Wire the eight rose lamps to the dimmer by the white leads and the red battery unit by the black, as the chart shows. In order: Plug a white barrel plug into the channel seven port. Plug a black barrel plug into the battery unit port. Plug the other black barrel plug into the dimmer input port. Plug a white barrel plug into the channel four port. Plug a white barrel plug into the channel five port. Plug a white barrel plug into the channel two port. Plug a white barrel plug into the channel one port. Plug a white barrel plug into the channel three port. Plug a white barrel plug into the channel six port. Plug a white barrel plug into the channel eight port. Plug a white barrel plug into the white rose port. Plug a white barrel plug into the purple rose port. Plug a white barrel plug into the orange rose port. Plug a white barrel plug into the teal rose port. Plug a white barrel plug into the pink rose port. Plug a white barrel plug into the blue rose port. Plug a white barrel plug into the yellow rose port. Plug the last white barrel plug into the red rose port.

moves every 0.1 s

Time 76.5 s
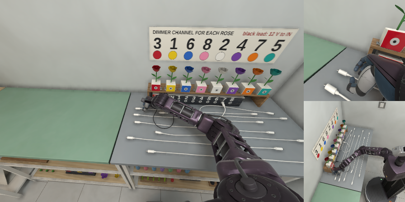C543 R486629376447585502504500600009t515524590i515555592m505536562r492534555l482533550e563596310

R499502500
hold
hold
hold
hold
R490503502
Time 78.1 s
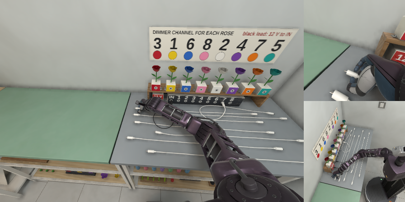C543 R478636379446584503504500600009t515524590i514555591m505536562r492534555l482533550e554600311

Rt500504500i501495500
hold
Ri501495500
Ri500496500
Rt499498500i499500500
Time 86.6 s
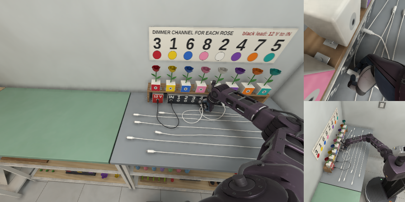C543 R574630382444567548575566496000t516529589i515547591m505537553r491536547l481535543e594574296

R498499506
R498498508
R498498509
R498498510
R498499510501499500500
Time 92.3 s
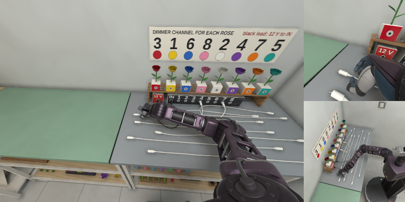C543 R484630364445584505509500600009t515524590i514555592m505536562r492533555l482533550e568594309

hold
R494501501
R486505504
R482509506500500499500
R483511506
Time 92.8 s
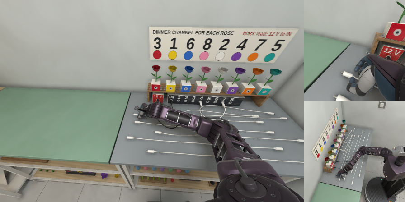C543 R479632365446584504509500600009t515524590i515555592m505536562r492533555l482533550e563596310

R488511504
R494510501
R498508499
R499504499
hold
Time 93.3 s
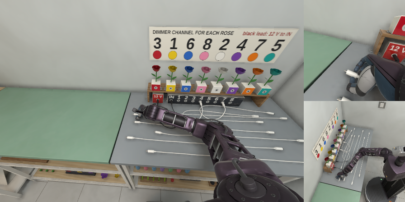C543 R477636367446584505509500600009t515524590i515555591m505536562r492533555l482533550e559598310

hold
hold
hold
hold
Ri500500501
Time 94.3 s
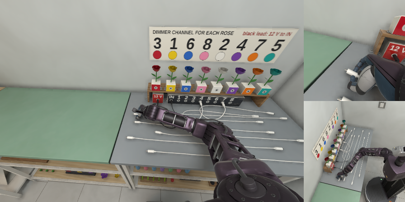C543 R477636367446584505509500600003t515528590i515550592m505536562r492533555l482533550e559598310

Rt500506497i501492496m500500499r500501499l500500499
Rt502516491i503485490m500500497r500500498l500500498
Rt502520488i504482487r500500497
Rt502515492i503486492m500500497l501500498
Rt501510496i502490495m500500497r500500498l501500498
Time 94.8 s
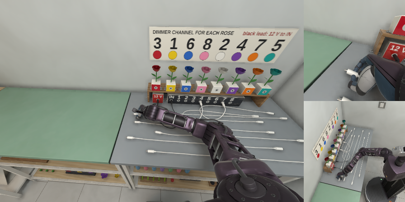C543 R477636366446584505509500600000t515529589i516548591m505537559r492533553l483533548e559598310

Rt501508497i502492496r500500498
Rm500500497r500500498l500500498
Rt501507497i501492496r500500498l500500498
Ri499493496m500500498r500500498
R500499499t501506497m500500498r500500498l500500498
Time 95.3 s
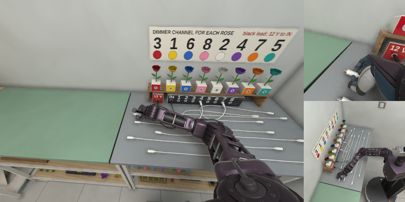C543 R477636366446584505509500600001t515529590i515548591m505537555r492533550l482533545e559598310

R501491496499499500500i501494497r500501498l500501498
R502481491497497501500m500501498
R505475481493494502500
R509475471488491503500r500501499l500501499
R512476466484488504500t501508497i501492496e528475501
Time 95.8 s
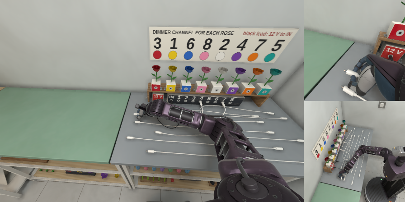C543 R480627358443582490500512599002t515528590i516548591m505538553r492535548l482534543e565594310

R512476464483487505500t501509496i501491495
R512477464483487505500t501511495i501490494r499501499l500501500
R512477464483487505500t501512494i501489493
R515479465483487504500t502513493i503488492
R521480467484488504500i502487492r500501500
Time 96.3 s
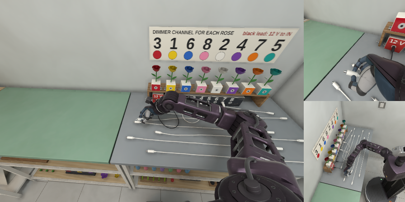C543 R487616339443570456477538590001t513529589i516548591m505538553r491536547l482535543e577583309

R531483470487495501500
R541485473491503498500
R550491480495510494500
R556495487497514491500
R558499492498516490500
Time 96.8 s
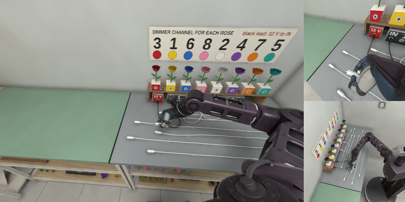C543 R507611329443568454488549586001t514529589i516548591m505538553r491536547l482535543e595568297

R559500494499517490500
R559501495499517490500t502512494i502489493
R559501495499518489500t501507497i501492496
R558501495499518489500t501505498i501494497
R558501496499517489500t502506498e506460469
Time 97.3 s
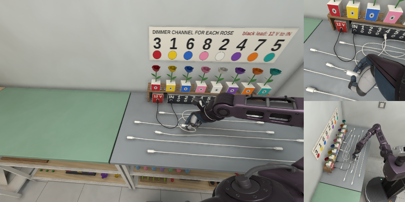C543 R540612327444578472526549583002t514528590i516548591m505538553r491536547l482535543e605544279

R558502498499517490500t501506498e503467472
R557502502499517490500e501475477
R551504509500518491500
R543506516500518493500t502508497
R533507521501519496500t502509496i501492496
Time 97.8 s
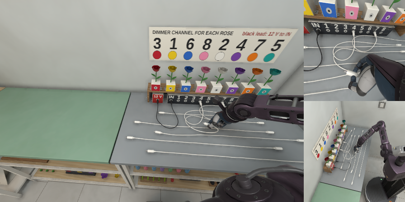C543 R565614332449585488557544570002t514528590i516548591m505538553r491536547l482535543e606533270

R525507523501520499500t502510495i501491495
R519507525502521500500t502511494i502489494
R515508527502521500500t502510496i502491495
R513508529502521499500t502511495i502490494
R512508529502520499500t502512494i502488493
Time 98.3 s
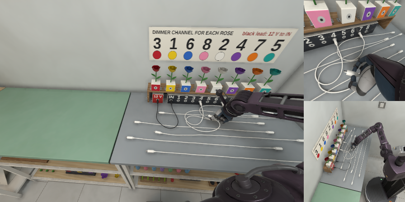C543 R575618346448585509578543546001t513529590i519548591m505538553r491536547l482535543e606539275

R511508528502520500500
R511508529503521500500i499489493
R511509529503521500500
R511509529502521500500
R511510528502521500500
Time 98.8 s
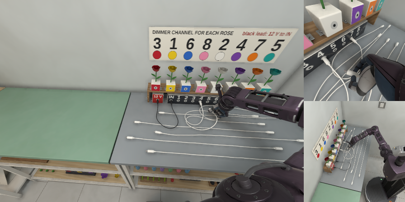C543 R581622361454584529589542517001t513529590i515547591m505538553r491536547l482535543e604551283

R510511528502520500500i502490494
R510513528503520499500
R509514527503520499500i502489494
R507513526502516500500
R505509524501511500500
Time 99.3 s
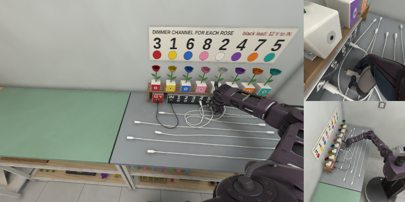C543 R587629375466583544590543490001t513529590i516548591m505538553r491536547l482535543e598565293

R502505516501506499500
hold
Rt502509496i502491495
R499499499t502505498i501494497
Rt502504499i501496498
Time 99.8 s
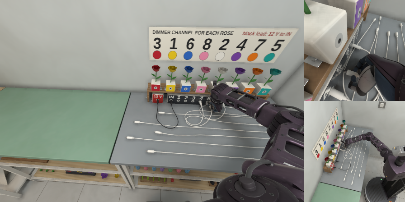C543 R587630378468583546590542487002t514528590i516548592m505538553r491536547l482535543e595568296

hold
Rt501505498
Ri500495497
hold
hold
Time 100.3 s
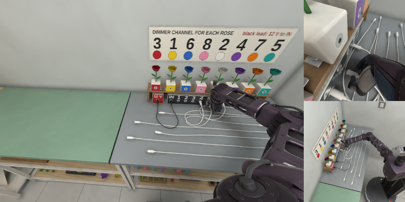C543 R587630378468583546590542488002t514528590i515548592m505538553r491536547l482535543e595568296

hold
Ri501494497
hold
Rt500506498
R499500500
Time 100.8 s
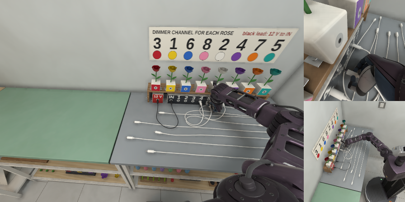C543 R587630378468583546590542488002t514528590i515548591m505538553r491536547l482535543e595568296

R498501501501499500500
R498501502501498500500
R499501502
R499500502
R499499503
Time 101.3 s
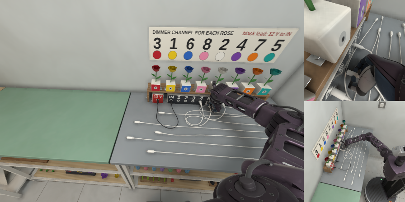C543 R587631379467582546590542489002t514528590i515548591m505538553r491536547l482535543e594569297

R499499504
R499499503
R499499502
Rt501506497
Rt502508497i502493496
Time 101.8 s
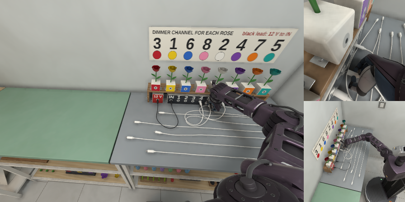C543 R587630381467582546590542489002t513528590i515548591m505538553r491536547l482535543e593570298

Rt502509496i502491495
Rt502510495i502490494
Rt502511494i501488493
Rt503515492i502485490
R497499501t504520488i503481485
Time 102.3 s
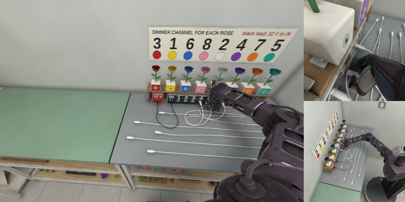C543 R587631381467582546590542489001t513529589i517548591m505538553r491536547l482535543e593570298

R496499501t504520487i502480485
Rt505521487i504479485
R497499501
R497499503
R497499505
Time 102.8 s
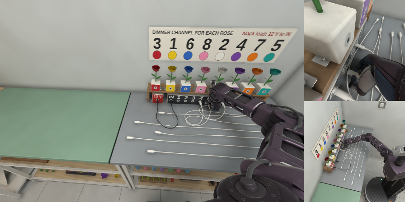C543 R586630381467582546590542489000t513530589i515548591m505538553r491536547l482535543e593570298

R497499507
R497499509
R497499510
R497499511
hold
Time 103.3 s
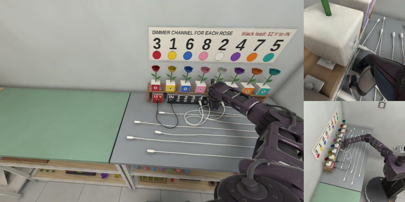C543 R586630384467583546590542489000t512530589i515548591m505538553r491536547l482535543e591572301

hold
hold
R497500501
R496500497
R496500497
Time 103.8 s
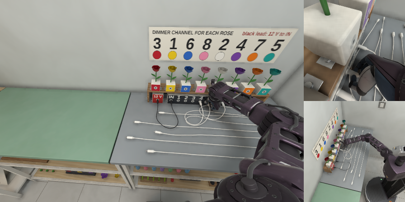C543 R586630382468582547590542489000t514530589i515548591m505538553r491536547l482535543e592571299

hold
hold
R499499499500500500500
hold
hold
hold
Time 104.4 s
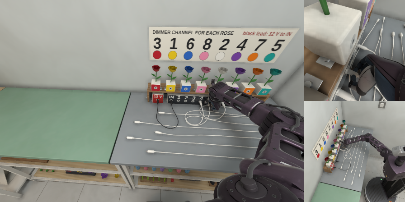C543 R587630382467582546590542489000t514530589i515548591m505538553r491536547l482535543e592571299

Rt503518489i504481486
R498499499t501508496i502491495
Rt500499500i500501500
R497500499t500497500i499502500
R498500499t500495501i499504500
Rt500494501i499505499m500499504r500498502l500498502
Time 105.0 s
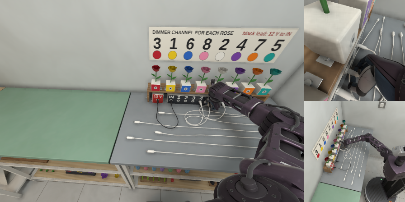C543 R586630382467582546590542489006t514526590i515552592m505538553r491536547l482535543e592571299

Rt500497500i499505499m500499506r500498503l500499502
Rt500499500i499503500m500499506r500498506l501498505
Rm500500505l500500503
Rm500500504l500500502
Ri500499500r500500502l500500501
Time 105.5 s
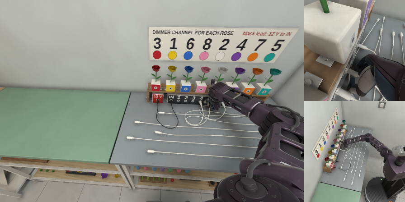C543 R586630382467582546590542489010t514524590i514556592m505536561r492534553l482534547e592571299

Rm500500502r500500502l500500501
R499499499l500500501
R501492493501498500500m500501502l500500501
R502483486501497500500r500500501
R500480480502492499500l501500501
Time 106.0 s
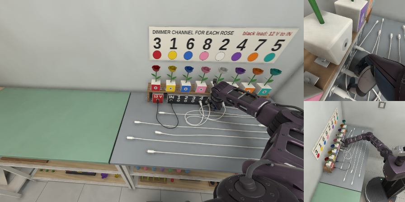C543 R587626379466582546591542492010t514524590i514555591m505537563r492534555l481533549e595568296

R494484478504486497500m500500499
R489489477505481496500m500500499
R486491476505480497500l500499501
R484492477505480497500
R481492480505480497500
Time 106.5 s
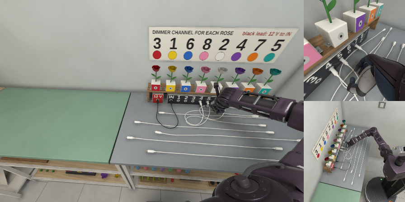C543 R580621368457580541590535525010t514524590i515555591m505537562r492534556l482533550e603555286

R479493483505480496500
R476494486505480497500
R475495490505480497500
R474496492505480497500
R473497495505480496500
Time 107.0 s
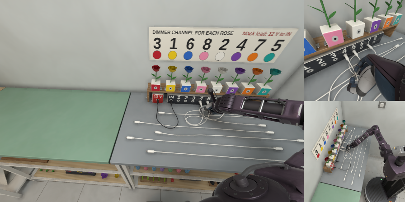C543 R568619362449580532578526557010t514524590i515555591m505537562r492534556l482532550e604549282

R472498497506481496500
R471498499506480497500
R470499500505480497500
R467500502505481497500
R462501504506481496500
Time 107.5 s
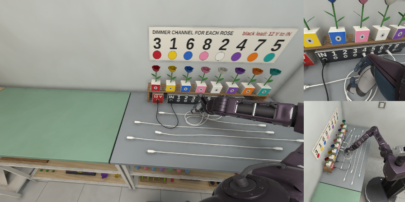C543 R553618362445581522555515582010t514524590i515555591m505537562r492534556l482532550e604552284

R456503508506480496500
R451505512506480496500
R450510513505481497500
R450515512505481497500
R457521507505482497500
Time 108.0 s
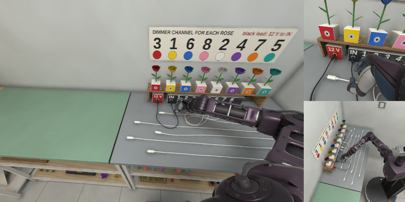C543 R532622367445583511528505596010t514524590i515555591m505537562r492534556l482532550e597568294

R465525502505484497500
R479518499504489498500
R491508498
hold
hold
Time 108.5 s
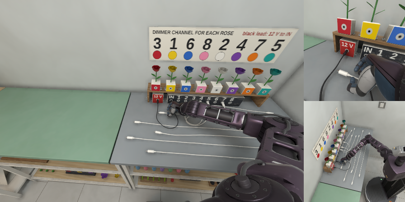C543 R522630367446584507512500599010t514524590i515555591m505537562r492534556l482532550e592576297

hold
R491504503
R483508507500499500500
R480511508e485512511
R485511506
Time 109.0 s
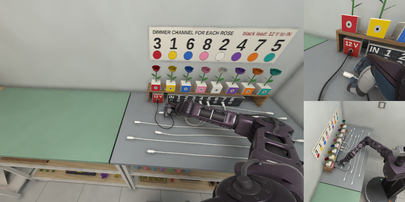C543 R517633369446584506511500599010t514524590i515555591m505537562r492534556l482532550e588580300

R491510503
R495510500
hold
hold
R499502499r500500499
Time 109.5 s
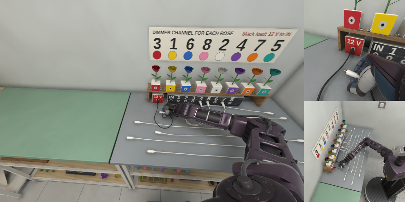C543 R515636370446584507511500599010t514524590i515555591m505537562r492534556l482532550e586583301

hold
hold
hold
hold
hold
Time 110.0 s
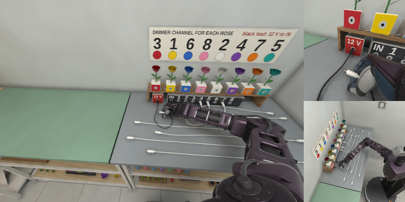C543 R515636370446584507511499599010t514524590i515555591m505537562r492534555l482532550e586583301

Rt501505500i501495500
hold
Ri500495500
Rt500502500i500496500
Rt500502499i501495498
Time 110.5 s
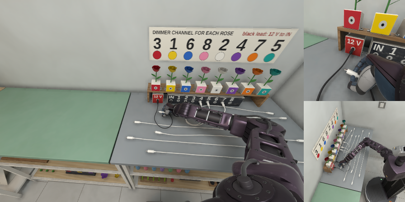C543 R515636370446584507511499599003t515528591i515550592m505537562r492534555l482532550e586583301

Rt501511493i503487492m500500498r500500498l501501498
Rt503520487i505480485m500500497
Rt503521486i505480485r500500497
Rt502519488i504481487m500500497l500500498
Rt502519489i504482488
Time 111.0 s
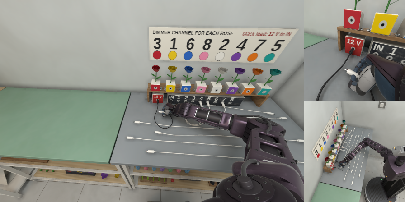C543 R515636370446584507511499599000t515529589i516548591m506537559r491534554l482533548e586583301

Rt502518490i504483489m500500497r500500498l500500498
Rt502516491i503484490r500500498l500500498
Rt502515492i503485491m500500497r500500498
Rt502513493i503486492r500500498l500501498
R499496498499501501500t501512494i502487493m500500498r500500498
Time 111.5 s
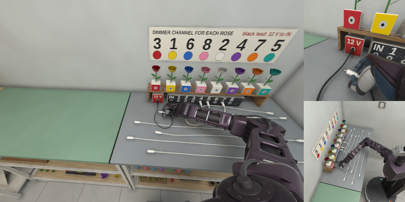C543 R515636370446584506511500599001t515529590i515548591m506537555r491535552l482534545e586582301

R501485498498502501500t501511495i502488494m500501498r500500498l500501498
R504474499497506502500i502489494r500500498
R510468499495512504500t501510495r500501498l500501498
R516469495493517506500i501490494r500501498
R523475489492518507500t502509496i502491495r500501498
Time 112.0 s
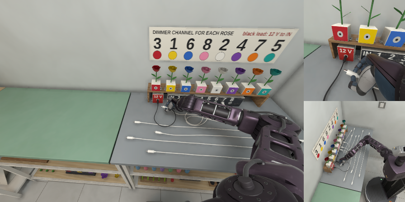C543 R520623369442581510529509595002t514529590i515548592m506538553r491536548l482535543e590577300

R528483485492518506500i502491495r500501498
R531488484492518506500t502508496
R530493487492518506500
R526497491492518506500i499492495
R521501496492518506500
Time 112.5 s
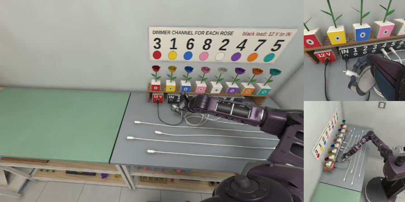C543 R533619364438576518553524581002t514529591i518547592m506538553r492537547l482535542e598566293

R518503500492518506500
R517504502492518506500
R516504503492518506500
R515505504492518506500
R514506506493518506500
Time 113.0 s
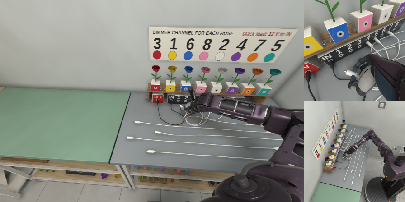C543 R543621365437572528572542554002t514528590i517547592m506538553r492537547l482535542e599565292

R513507507493518506500
R512507508492518506500t502509495i500491495
R511507509492518506500
R509507510492518505500
R507508511492518505500t502510496
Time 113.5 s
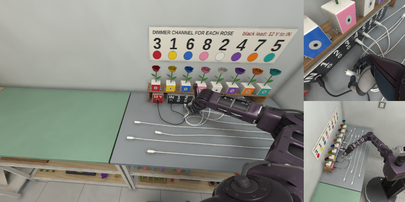C543 R549624370439570537579555526002t514528590i518547592m506538553r492537547l482535542e597568294

R505509512493518506500
R505508513493518506500
R505508513493518506500
R504508514493516505500e486511513
R503506517495512504500e486508513
